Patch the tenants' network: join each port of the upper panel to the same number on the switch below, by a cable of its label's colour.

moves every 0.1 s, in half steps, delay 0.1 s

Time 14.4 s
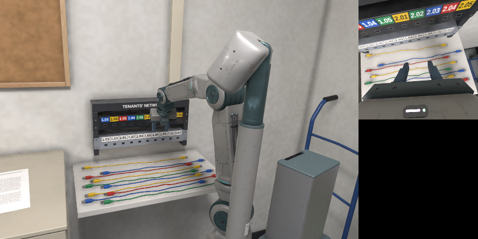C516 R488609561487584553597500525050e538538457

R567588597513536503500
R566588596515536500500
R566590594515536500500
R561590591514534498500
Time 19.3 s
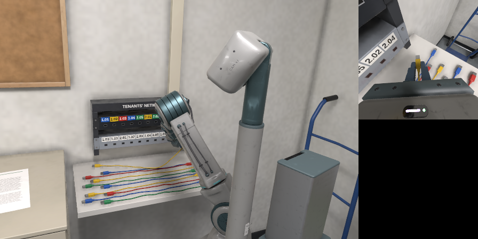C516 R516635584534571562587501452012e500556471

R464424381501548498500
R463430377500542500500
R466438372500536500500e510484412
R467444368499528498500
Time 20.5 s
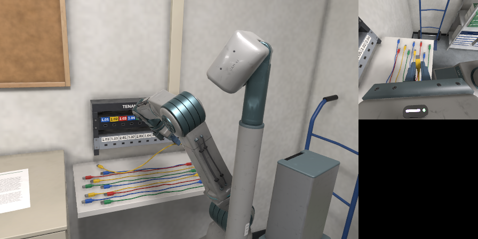C516 R511610532558571540557500418012e508548427

R580526615500490500500
R579530617501488502500
R572538621502484501500
R563546621502478499500
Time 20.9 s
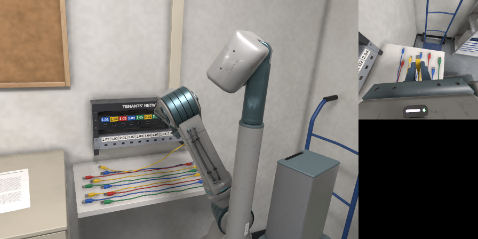C516 R527616556555571543562500421012e506547445

R551560621500470500500
R538572620501462502500
R527582619501456502500
R518588615501452502500
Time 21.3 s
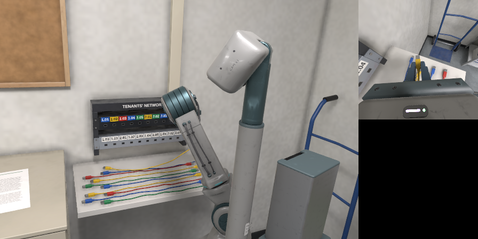C516 R538629580545571554577500437012e506551465

R512594607501454502500
R508594595502460501500
R502590572502472501500
R498582551501482502500
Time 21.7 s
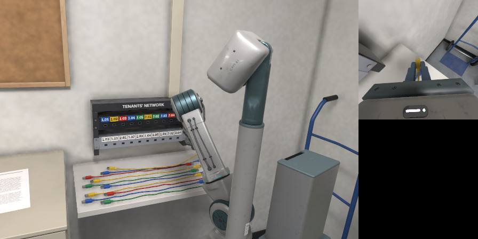C516 R541648601527571565592500461012e512557488

R496562528
R496544514
R497522503
R498508501500498500510
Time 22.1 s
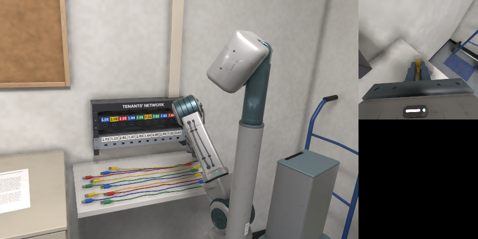C516 R540659607523571567594501466013e513564498

R498504501500500500509
hold
hold
hold
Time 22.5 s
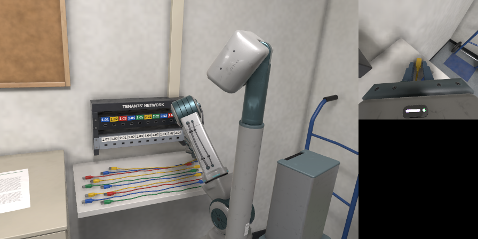C516 R540659607523570567594501467021e512565499

hold
R499484498498498501505
R492460492498492501500
R465438471500476500500
R430436445500460500500
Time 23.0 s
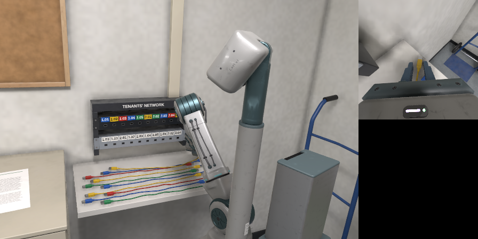C516 R539654606521571568596500470026e515562497

R396452432500446500500
R377472431500440500500
R361490435500438500500
R358496438501436502500
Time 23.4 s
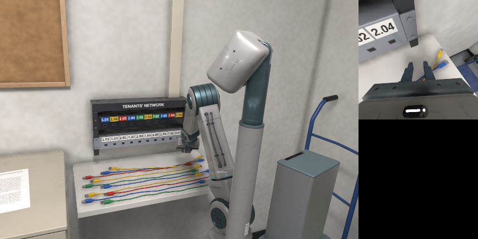C516 R517646592494571571600500508026e526550484

R358500440499438502500
R361498444498438501500
R364500445500440500500
R371500449501444502500
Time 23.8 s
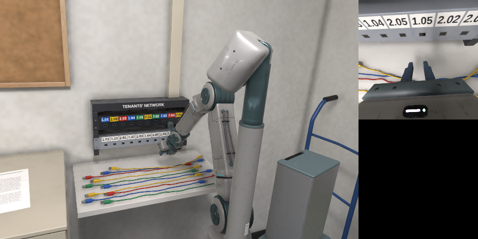C516 R488646580465571561586500550026e538547485

R369500448499442502500
R364500445499440502500e576564599
R363500449499440502500
R364504453501442502500
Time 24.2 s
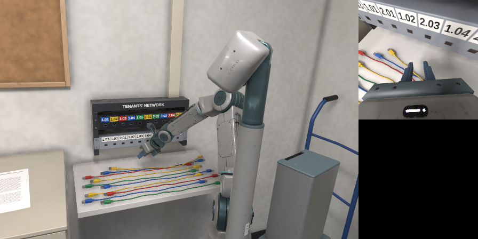C516 R460646569443571541559500581026e551554499

R380514465499448502500
R402526476499458502500
R430530489499472502500
R453526495501486502500
